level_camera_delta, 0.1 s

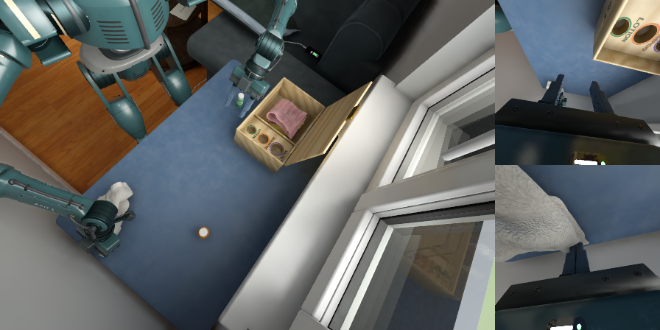R -328 816 -17, -30 86 -41, 80 -1 -61, 0. L 69 644 419, -34 83 -45, 80 0 -60, 50. Base. Camera 1576, 16 93 33, 99 -17 0

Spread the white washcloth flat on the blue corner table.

R515504494502499497505 L500500499 B500500500
